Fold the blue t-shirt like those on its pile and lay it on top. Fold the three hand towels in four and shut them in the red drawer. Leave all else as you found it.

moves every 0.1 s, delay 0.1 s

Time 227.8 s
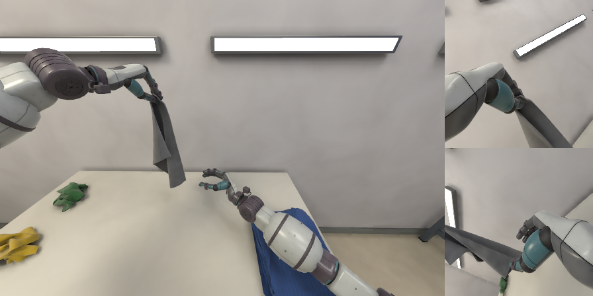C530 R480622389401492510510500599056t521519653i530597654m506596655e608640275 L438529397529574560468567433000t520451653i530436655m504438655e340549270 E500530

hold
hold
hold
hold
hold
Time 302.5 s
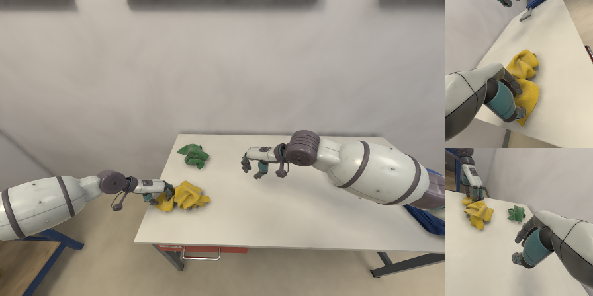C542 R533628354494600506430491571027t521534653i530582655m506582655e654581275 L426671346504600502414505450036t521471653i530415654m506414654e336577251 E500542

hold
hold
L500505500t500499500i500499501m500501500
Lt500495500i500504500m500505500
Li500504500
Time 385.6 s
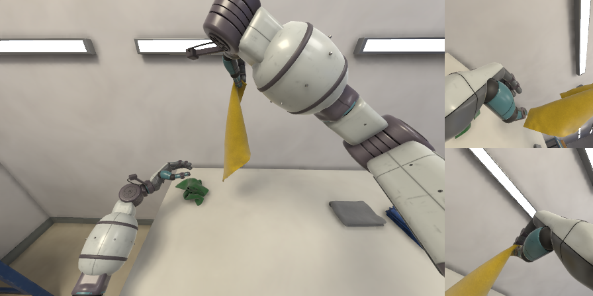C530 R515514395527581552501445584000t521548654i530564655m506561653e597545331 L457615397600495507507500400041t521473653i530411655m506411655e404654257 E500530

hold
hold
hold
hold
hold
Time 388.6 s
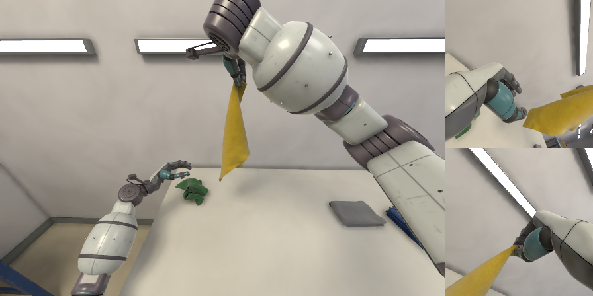C530 R515514395527581552501445584000t521548654i530565656m506561653e597545331 L457615397600495507508500400041t521473653i530411655m506411655e404654257 E500530

hold
hold
hold
hold
hold
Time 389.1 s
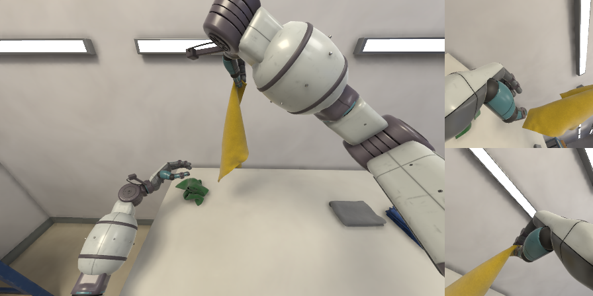C530 R515514395527581552501445584000t521548654i530565656m506561653e597545331 L457615397600495507508500400041t521473653i530411655m506411655e404654257 E500530

hold
hold
hold
hold
hold
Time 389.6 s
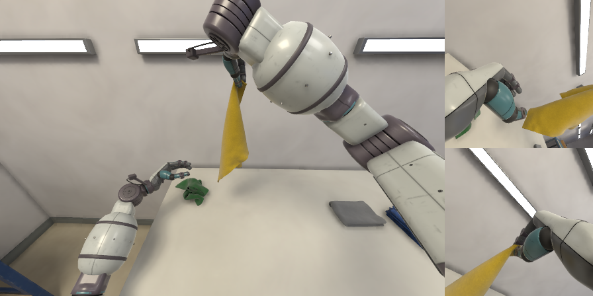C530 R515514395527581552501445584000t521548654i530565656m506561653e597545331 L457615397600495507508500400041t521473653i530411655m506411655e404654257 E500530

hold
hold
hold
hold
hold
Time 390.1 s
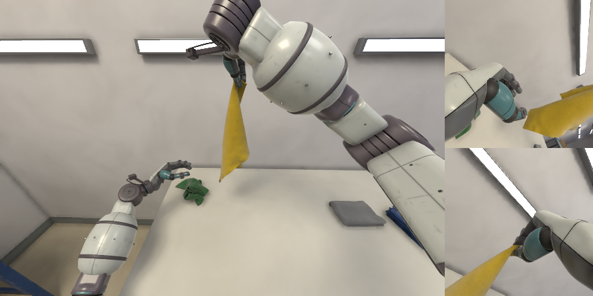C530 R515514395527581552501445584000t521548654i530565656m506561653e597545331 L457615397600495507508500400041t521473653i530411655m506411655e404654257 E500530

hold
hold
hold
hold
hold
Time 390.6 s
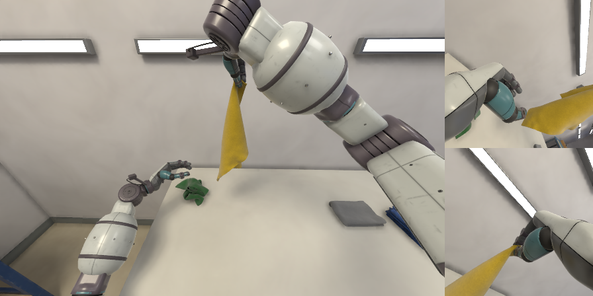C530 R515514395527581552501445584000t521548654i530565656m506561653e597545331 L457615397600495507508500400041t521473653i530411655m506411655e404654257 E500530

hold
hold
hold
hold
hold
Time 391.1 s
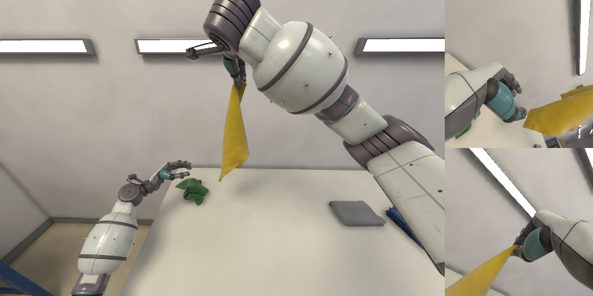C530 R515514395527581552501445584000t521548654i530565656m506561653e597545331 L457615397600495507508500400041t521473653i530411655m506411655e404654257 E500530

Rt505537483
R500500499500498500500 L500500500500501500500
R500500498500495500500 L501500501500502500500
R501499496500492501500e513503495 L503500502500504500500
R501499494499488501500 L505500502500506499500
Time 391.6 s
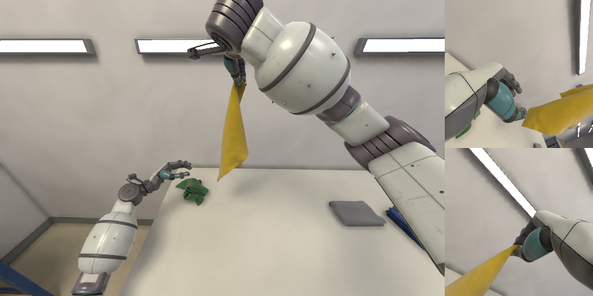C530 R515514394525581553498445584000t521548653i530565656m506561653e599545330 L457615397600494506506500400041t521473653i530411655m506411655e404653258 E500530

R502499493499485500500 L505499502500506499500
R501500493499484500500 L505500503499507499500
R501500493498484501500 L505499503500507500500
R500499493498483501500 L504499503500507500500
R501499494499484501500 L504500503499507499500
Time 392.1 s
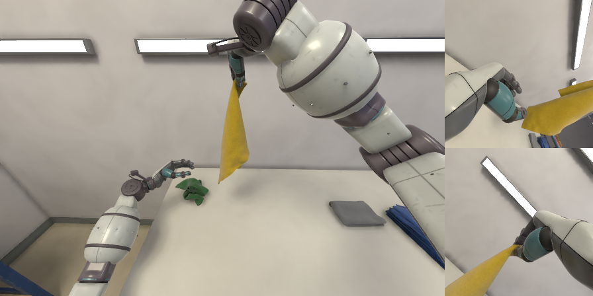C530 R514514391511582556477447581000t521548653i530565656m506561653e607550326 L460615397600493494494500400041t521473653i530411655m506411655e405651264 E500530

R501499494499484501500 L505500502499507499500
R501500494498484501500 L505500502500506499500
R500500494498483501500 L505499503500506499500
R500500494499483501500e514508491 L505500503500507499500
R501499494499484501500 L505499503500507500500
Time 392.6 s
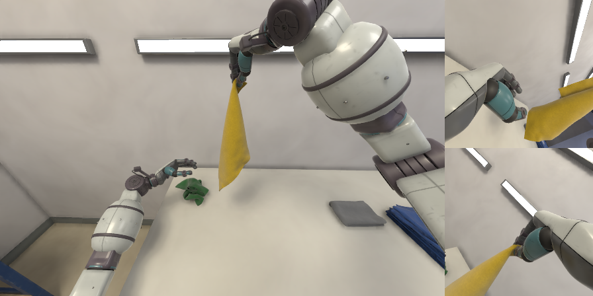C530 R514513387494583555454449572000t521548653i530564655m506560653e615556322 L462614398598491482482499402041t521473653i530411655m506411655e406648271 E500530

R501499494499484500500 L505499502499507500500
R501499494499484501500 L504499502499507499500
R500500494498484501500 L505501503500507499500
R500500495498484501500 L506500503500507499500
R500499495498484501500 L505499503500507499500
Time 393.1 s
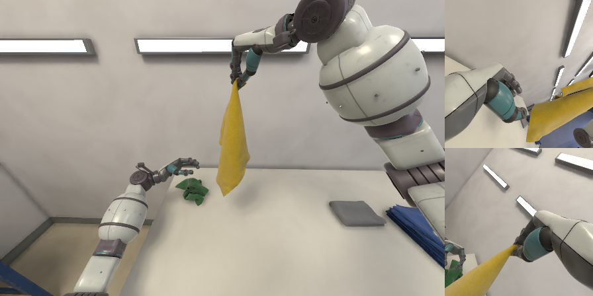C530 R513513383478584550435450557000t521548653i530564655m506560653e620560318 L465614399595489469469499405041t521473653i530411655m506411655e407644279 E500530

R501499495499483501500 L505500503500506500500
R500499494499483500500 L505499503500506500500
R500500494498484500500 L505499502499507499500
R499499495498484500500 L505500502499507499500
R499499496499484501500 L505500503500507499500
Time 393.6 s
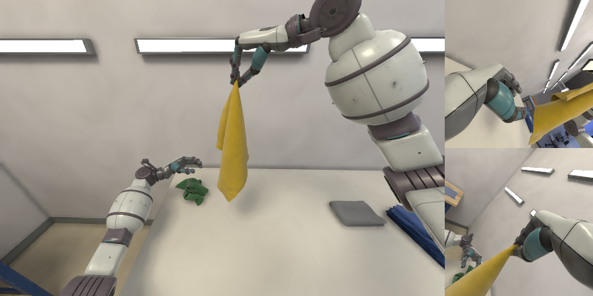C530 R513512380465585539421450536000t522548653i530564655m506560653e620564318 L467613400590487458457499410041t521473653i530411655m506411655e410640286 E500530

R499500495499484501500 L505499503500507500500
R500500495498484500500 L506499503500507500500
R500499495498484500500 L506499502500507499500
R499499495498484500500 L506500502500507499500
R499500495498484500500 L505500503499506500500
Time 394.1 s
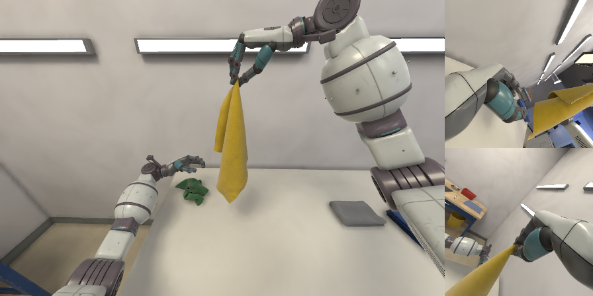C530 R512512376454585525414450512000t522548653i530564655m506560652e615566320 L470613400583486446446500416041t521473653i530411655m506411655e413635295 E500530

R498500495499484500500 L505499503499506500500
R499499496499485500500 L505500502500507499500
R499499496498485499500 L506499502500507499500
R499499495498484499500 L506499503500507499500
R498500495499484500500 L506500503500507500500
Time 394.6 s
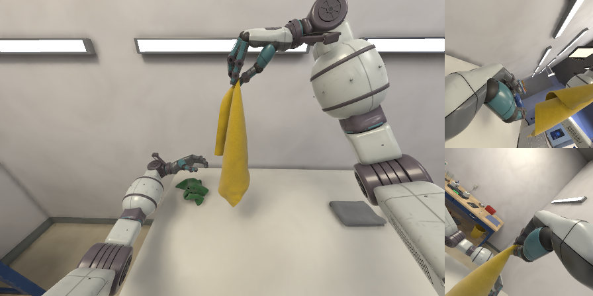C530 R512511373449586509414450488000t522548653i530565655m506560652e606567325 L473613401576484437436500423041t521473653i530411655m506411655e417629302 E500530

R498500496499486500500e485494507 L505500502500506500500
R498499497499489499500m501492496e489493505 L504499501500505500500
R499499497499492499500 L503498500500503500500
hold
R500500499 L500500500
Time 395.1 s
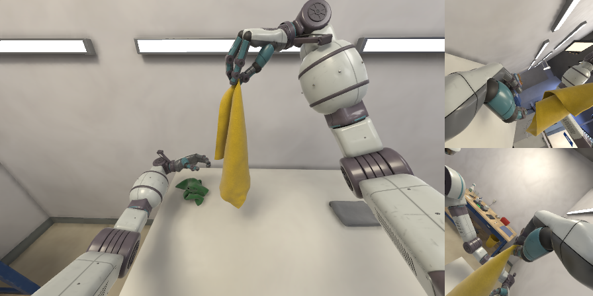C530 R511512370448586496419450469000t522548653i530565655m506560652e599565329 L475613402569483430429500430041t521473653i530411655m506411655e421623309 E500530

hold
hold
hold
hold
hold
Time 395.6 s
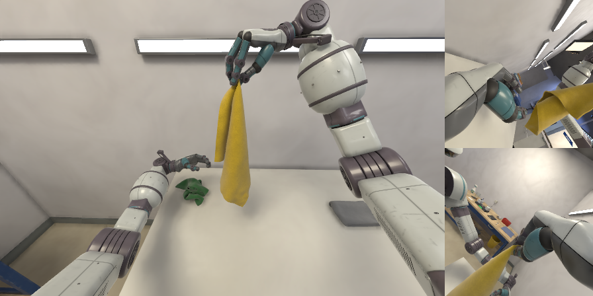C530 R511512370449586495419450469000t522548653i530565655m506560652e599564329 L475613402569483430429500430041t521473653i530411655m506411655e421623309 E500530

hold
hold
hold
hold
hold
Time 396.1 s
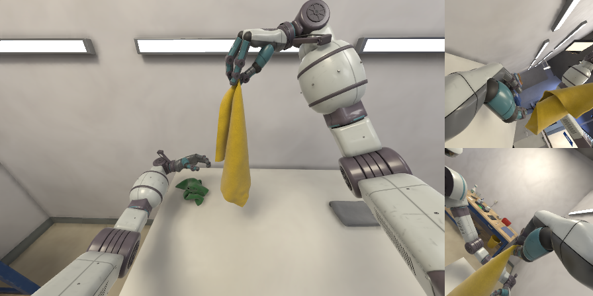C530 R511512370449586495419450469000t522548653i530565655m506560652e599564329 L475613402569483430429500430041t521473653i530411655m506411655e421623309 E500530

hold
hold
hold
hold
hold
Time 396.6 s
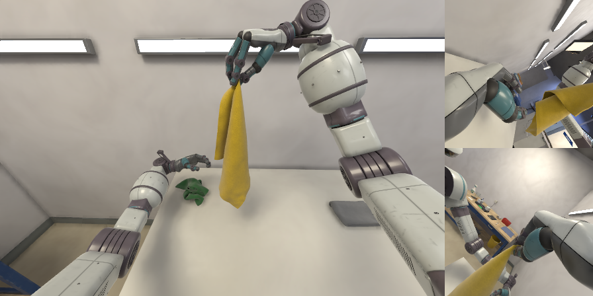C530 R511512370449586495419450469000t522548653i530565655m506560652e599564329 L475613402569483430429500430041t521473653i530411655m506411655e421623309 E500530

hold
hold
hold
hold
hold
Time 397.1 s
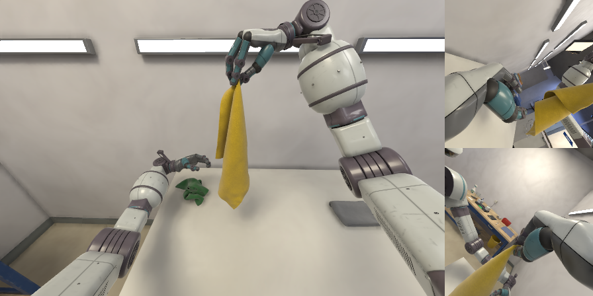C530 R511512370449586495419450469000t522548653i530565655m506560652e599564329 L475613402569483430429500430041t521473653i530411655m506411655e421623309 E500530

hold
hold
hold
R501500502 L498498498500497500500t500497500i500504500m500503500
R502500504501501500500 L496494495500493500500i500503500m500501500
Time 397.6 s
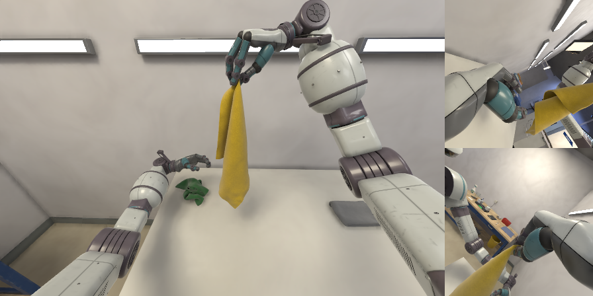C530 R511512370449586495419450469000t522548653i530565655m506560652e599564329 L475613402569483430429500430041t521473653i530411655m506411655e421623309 E500530

R504501506501502500500 L493491492500489501500t501486498i500510498m500505499
R505500507501503500500 L492488490500486501500t500499500i500502500m500503500
R505500508501503501500 L492487488500485501500t500496499i500504499m500503499
R505500509501503501500 L494487488500484500500t500504501i500497501m500500501e482526461
R506501510501502500500 L496487488500484500500e484523462
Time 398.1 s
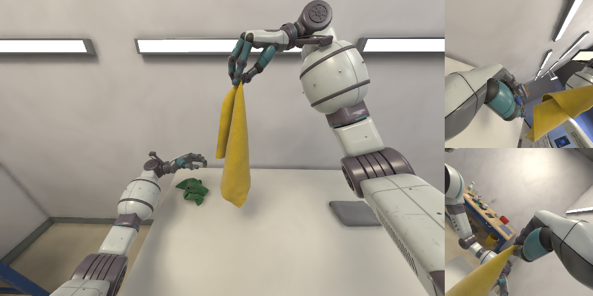C530 R513512374448585498418450471000t522548653i530565655m506560652e600564328 L473608399582485445444499417029t521466653i530418654m506416654e413635295 E500530

R506501509502502500500 L496487488499484500500
R505501509502503500500 L497487488499484501500t500501500
R506501509501503500500 L498487488500484501500
R506501509501503500500 L500486488500485500500
R506501509501503500500 L502487488500485500500
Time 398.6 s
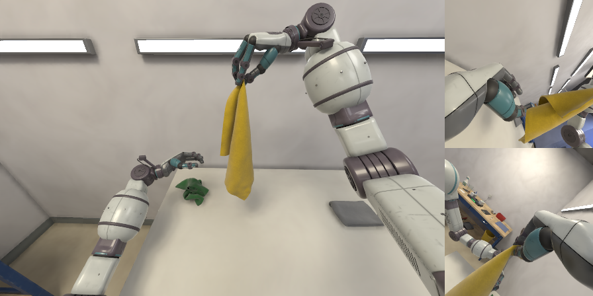C530 R516512379448585503417450474000t522548653i530565655m506560652e601564328 L471601394595487472471498404032t522468653i530416655m506415655e406646275 E500530

R505501509501503500500 L503488488500485500500
R505500509501503500500 L504487488500484501500
R505501509501503500500 L506487487500484501500
R506501509502503500500 L507486487500485501500
R506501509502503500500 L509487488500485500500
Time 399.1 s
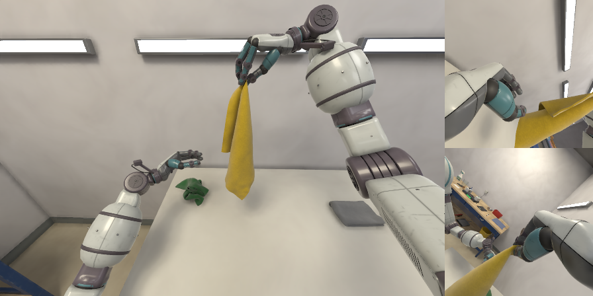C530 R519513384448585507416450478000t522548653i530565655m506560652e603564327 L473594388599490500500498400032t522468653i530416655m506415655e401651260 E500530

R506500509501503501500 L510487488501485500500
R506501510501503501500 L511487487501485501500
R506501510501503500500 L511486488500485501500
R506501509501503500500 L512487488500485501500
R506501508501502500500 L514487488500484501500e553519489
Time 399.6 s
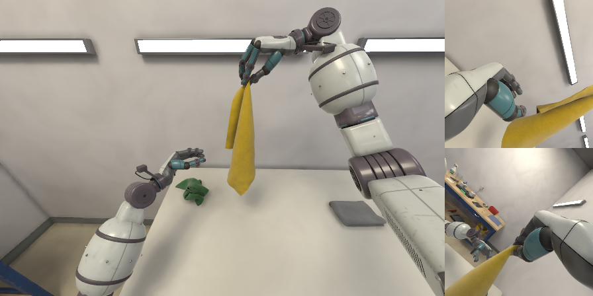C530 R522513390448584512415450481000t522548653i530565655m506560653e604563327 L478587383596491528528498404032t522468653i530416655m506416655e410658250 E500530

R506501509502502500500 L516488489500484501500e551515491
R505500509502503500500 L518487489500485501500e552511493
R505500509501503500500 L519487489500485502500e555508493
R505501509501503500500 L519488490500485502500e555506494
R505501507501503500500 L517491492500488501500e546503495
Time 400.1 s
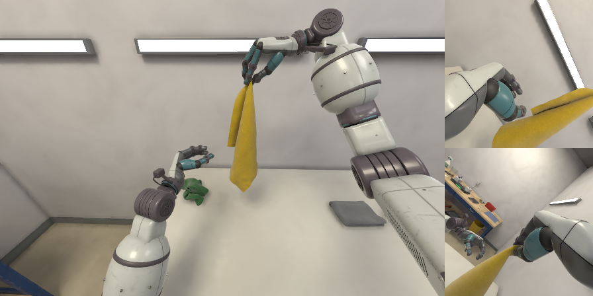C530 R525514395448584516415450484000t522548653i530565655m506560653e605563326 L486579377584493554555500416032t522468653i530416655m506416655e438665245 E500530

R503501505 L513494495499491501500e533501496
R501499503 L507496498499495500500e518500499
L502499499
L500502500500500500500
hold
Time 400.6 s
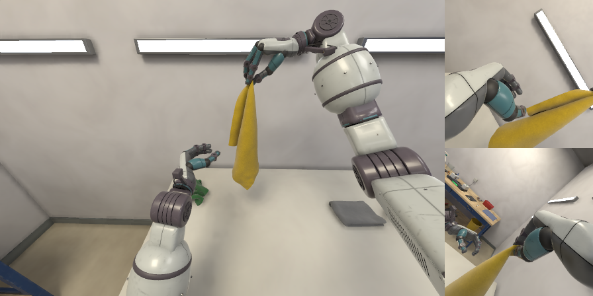C530 R526514397448584518414450486000t522548653i530565655m506560653e605562326 L491576375575494566566500425032t522468653i530416655m506416655e452666243 E500530

hold
hold
hold
hold
hold
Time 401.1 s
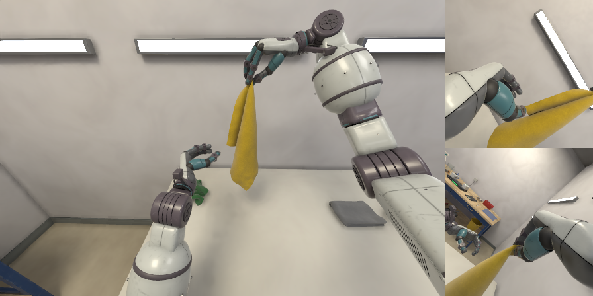C530 R526514397449584518414450486000t522548653i530565655m506560653e605562326 L491576375575494566566500425032t522468653i530416655m506416655e452666243 E500530

hold
hold
hold
hold
hold
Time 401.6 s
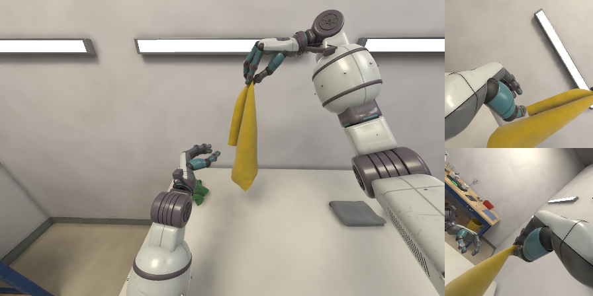C530 R526514397449584518414450486000t522548653i530565655m506560653e605562326 L491576375575494566566500425032t522468653i530416655m506416655e452666243 E500530

hold
hold
hold
hold
hold
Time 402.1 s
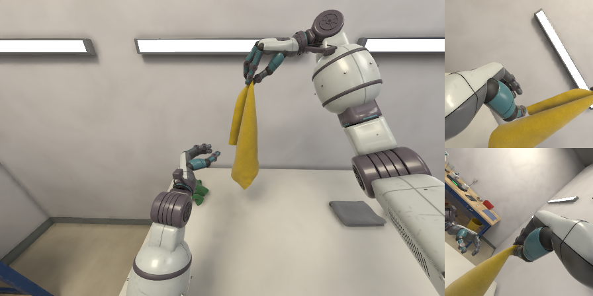C530 R526514397449584518414450486000t522548653i530565655m506560653e605562326 L491576375575494566566500425032t522468653i530416655m506416655e452666243 E500530

hold
hold
hold
hold
hold
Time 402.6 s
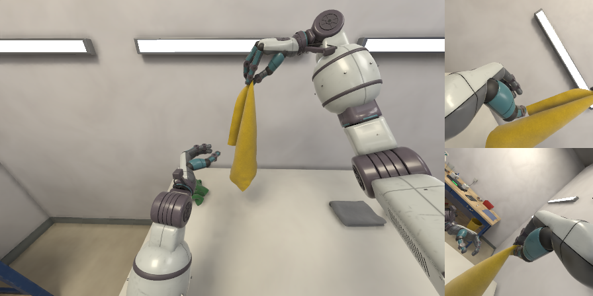C530 R526514397449584518414450486000t522548653i530565655m506560653e605562326 L491576375575494566566500425032t522468653i530416655m506416655e452666243 E500530

hold
hold
hold
hold
hold
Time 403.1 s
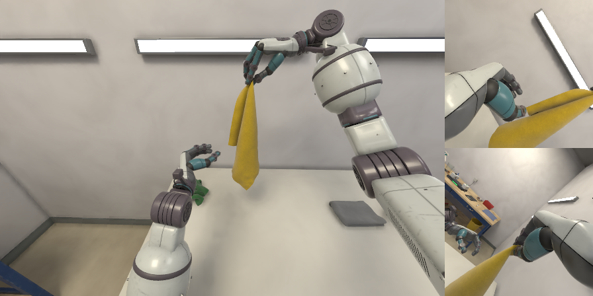C530 R526514397449584518414450486000t522548653i530565655m506560653e605562326 L491576375575494566566500425032t522468653i530416655m506416655e452666243 E500530

hold
hold
hold
hold
hold
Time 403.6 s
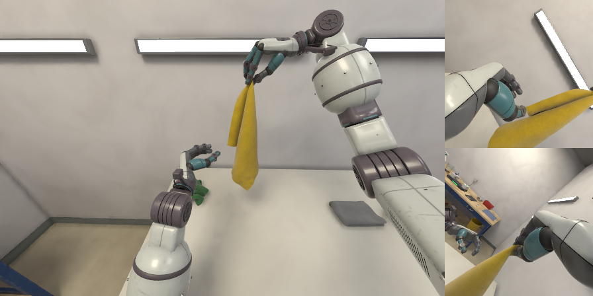C530 R526514397449584518414450486000t522548653i530565655m506560653e605562326 L491576375575494566566500425032t522468653i530416655m506416655e452666243 E500530

hold
hold
hold
hold
hold
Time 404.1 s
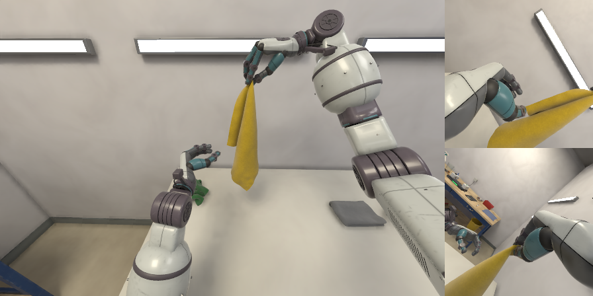C530 R526514397449584518414450486000t522548653i530565655m506560653e605562326 L491576375575494566566500425032t522468653i530416655m506416655e452666243 E500530

hold
hold
hold
L501499504500502501500e485499508
L503499508500505501500e469496516
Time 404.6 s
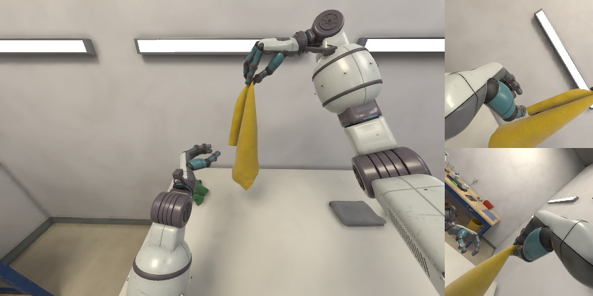C530 R526514397449584518414450486000t522548653i530565655m506560653e605562326 L491576375575494566566500425032t522468653i530416655m506416655e452666243 E500530

L504499513500508501500e452492524
L504498516499511501500e441487530
L505498517499512501500e444484531
L505498517499511501500e454483528
L506499516499511502500e460482526
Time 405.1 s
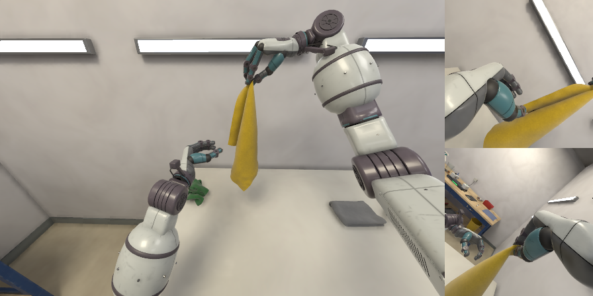C530 R526514397449584518414450486000t522548653i530565655m506560653e605562326 L494575382584496554554501416032t522468653i530416655m506416655e429661256 E500530

R501499499500500501500 L506498516499512502500
L506498517499512501500
L505498517499511501500
L504498514500509501500
L502499510500507501500
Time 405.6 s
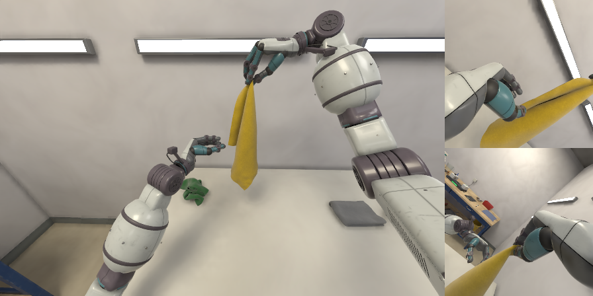C530 R526514397448583518415450486000t522548653i530565655m506560653e605563326 L497575390594499535535500406032t522468653i530416655m506416655e410650270 E500530

L501500505
hold
hold
hold
hold
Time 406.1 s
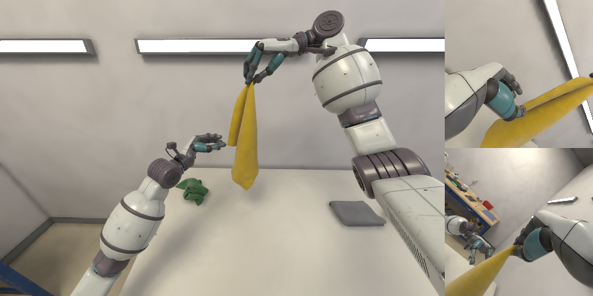C530 R526514397448583518415450486000t522548653i530565655m506560653e605563326 L498574392596499530530500404032t522468653i530416655m506416655e404646274 E500530

hold
hold
R500500500
hold
hold
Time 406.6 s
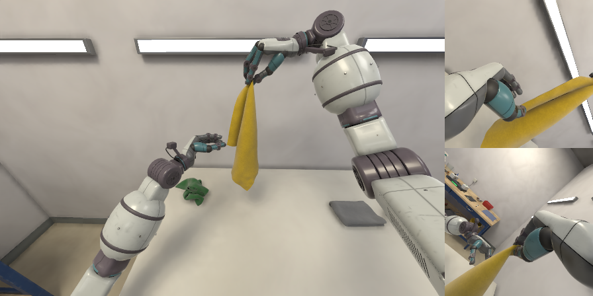C530 R526514397448583518415450486000t522548653i530565655m506560653e605563326 L498574392596499530530500404032t522468653i530416655m506416655e404646274 E500530

hold
hold
hold
hold
hold
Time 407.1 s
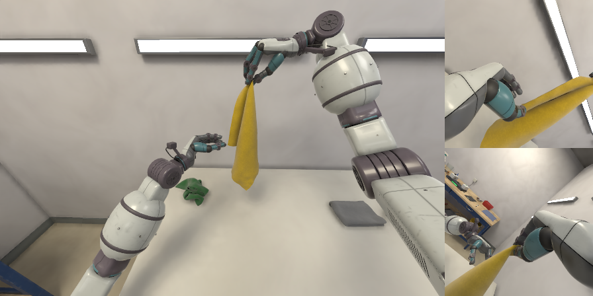C530 R526514397448583518415450486000t522548653i530565655m506560653e605563326 L498575392596499530530500404032t522468653i530416655m506416655e404646274 E500530

hold
hold
hold
hold
hold
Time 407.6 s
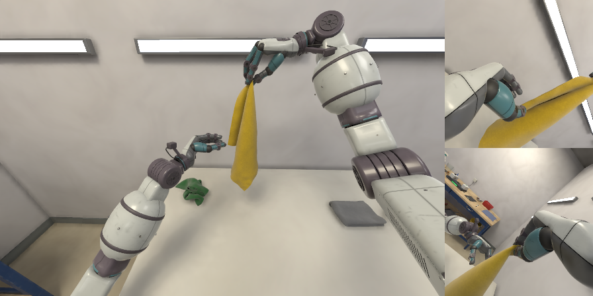C530 R526514397448583518415450486000t522548653i530565655m506560653e605563326 L498574392596499530530500404032t522468653i530416655m506416655e404646274 E500530

hold
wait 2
L505500501
L510500503
L516500505
L520500506
